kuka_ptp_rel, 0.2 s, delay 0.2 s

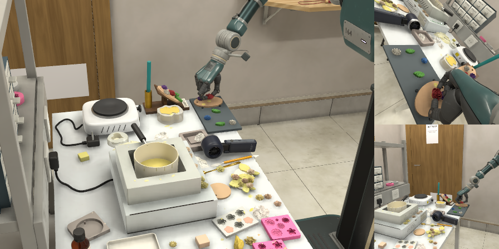R joints 59 83 -103 104 78 -12 -7, 410 -346 27, 0 0 -100, 87 49 0, 14, tips 17 27 107, 17 66 108, 6 45 66, -10 41 59, -21 40 54. Torso joints 724. Base. Camera 896 1092 831, -23 -82 -52, -97 26 2

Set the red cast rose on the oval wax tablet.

PTP_REL {A1 -0.71, A2 -0.78, A3 -0.13, A4 -0.92, A5 -0.40, A6 0.85, A7 0.30}
GRIP(11.1)
